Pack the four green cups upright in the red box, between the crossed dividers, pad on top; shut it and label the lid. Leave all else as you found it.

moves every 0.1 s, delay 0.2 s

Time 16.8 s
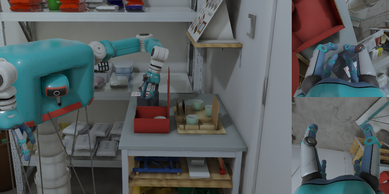C518 R402605461499600500558500581126t500427623i572500623m500572623r428500623e332567469 L497621642460592498414462465024t500519623i518500623m500482623r481500623e492564710

L549498524481500515500
L555500507479499504500t500501500m500499500r499500500e511520490
L555502490481498496500
L553501477485496492500
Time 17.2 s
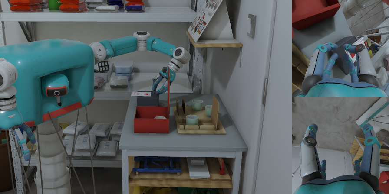C518 R402605461499600500558500581126t500427623i572500623m500572623r428500623e332567469 L516620653441577477426436478025t500519623i519500623m500481623r481500623e491568711

L548502467489493492500
L543502460493490494500i501500500
L537504454500486497500
L532505450506483499500
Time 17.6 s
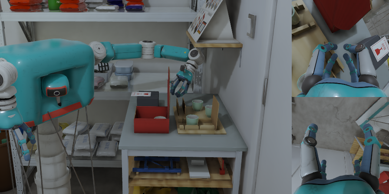C518 R402605461499600500558500581126t500427623i572500623m500572623r428500623e332567469 L537621640451577459422440481026t500520623i519500623m500480623r480500623e500578699

L525506449512480500500
L520507451518478500500t500501500i501500500m500499500r499500500
L514506456522478497500
L510503460524481493500
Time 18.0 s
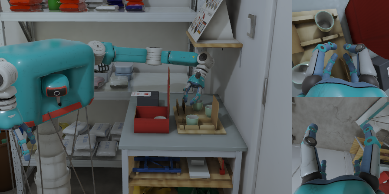C518 R402605461499600500558500581126t500427623i572500623m500572623r428500623e332567469 L549625619463584461432446450026t500520623i520500623m500480623r480500623e508581680

L507501465524484489500
L505499469523486487500
L503499476519490489500
L502498484513493492500
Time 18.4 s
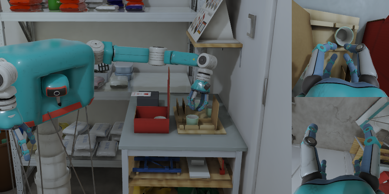C518 R402605461499600500558500581126t500427623i572500623m500572623r428500623e332567469 L553627605480596483441474423028t500521623i521500623m500480623r480500623e511578667

L500499492507496496500
hold
hold
L500498501
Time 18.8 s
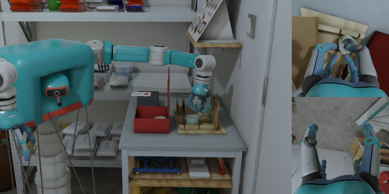C518 R402605461499600500558500581126t500427623i572500623m500572623r428500623e332567469 L554627599490599498447493415028t500521623i521500623m500480623r479500623e512575655

hold
L499499501
L499506501
L500513501
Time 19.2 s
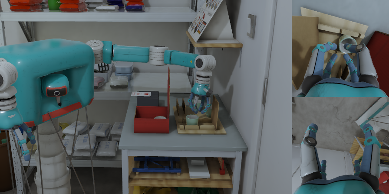C518 R402605461499600500558500581126t500427623i572500623m500572623r428500623e332567469 L554627599490599498447493415028t500521623i521500623m500480623r479500623e512575655

L500515501
L500512501
L499507501
hold
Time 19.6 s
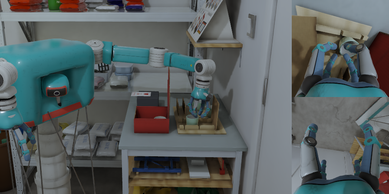C518 R402605461499600500558500581126t500427623i572500623m500572623r428500623e332567469 L554633600490599498447493415028t500521623i521500623m500480623r479500623e512578655

hold
Lt500496500i496500500m500505500r505500500
Lt500495500i495500500
Lt500495500i495500500m500505500r506500500
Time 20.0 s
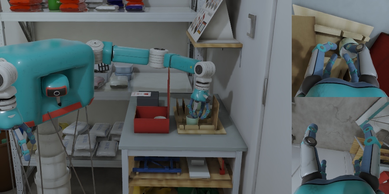C518 R402605461499600500558500581126t500427623i572500623m500572623r428500623e332567469 L554634600490599498447493415028t500521623i521500623m500480623r480500623e512578655

Lt500495500i495500500m500506500r506500500
Lt500495500i495500500m500506500r506500500
Lt500495500i495500500m500506500r506500500
Lt500495500i495500500m500506500r506500500
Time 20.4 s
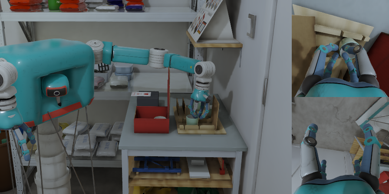C518 R402605461499600500558500581126t500427623i572500623m500572623r428500623e332567469 L554634600490599498447493415016t500515623i515500623m500485624r486500624e512578656

Lt500495500i494500500m500506500r507500500
Lt500494500i494500500m500501499r507500499
Lt500498499i497500499m500504498r504500498
Lt500489493i483500489m500519488r518500488
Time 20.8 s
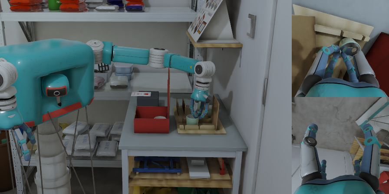C518 R402605461499600500558500581126t500427623i572500623m500572623r428500623e332567469 L554633600490599498447493415006t500509624i511500624m500490625r491500625e512578656

Lt500480484i470500475m500532475r531500474
Lt500474478i464500466m500538465r537500464
Lr535500465
Lt500476480i466500468r535500466
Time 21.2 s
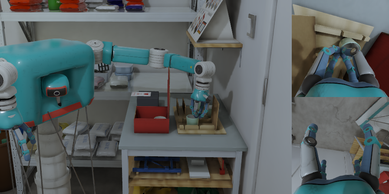C518 R402605461499600500558500581126t500427623i572500623m500572623r428500623e332567469 L554634600490599498447493415001t500506622i508500622m500492623r494500623e512578656

Lt500477481
hold
L499496500
L499486500499500500500
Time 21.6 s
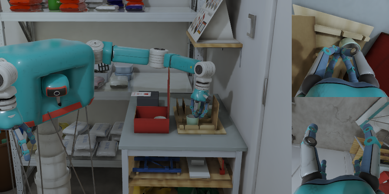C518 R402605461499600500558500581126t500427623i572500623m500572623r428500623e332567469 L554634600490599498447493415000t500506621i508500622m500492623r494500623e512578656

L500477501497498499500
L499480504491492499500
L498489507485485499500
L496494511481480499500
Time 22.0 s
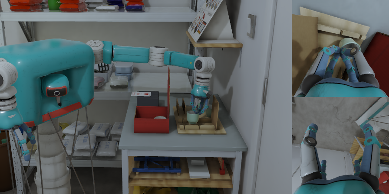C518 R402605461499600500558500581126t500427623i572500623m500572623r428500623e332567469 L554627600491599491451488414000t500506621i508500622m500492623r494500623e512576660

L494495514480477498500
L490496522482474496500
L486495532486474493500
L483488543495481488500
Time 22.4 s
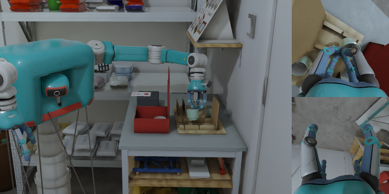C518 R402605461499600500558500581126t500427623i572500623m500572623r428500623e332567469 L552626605503593464481465408000t500506621i508500622m500492623r494500623e507577683

L483480550504490485500
L484475552514500486500
L484475552521508490500
L483477547524514496500
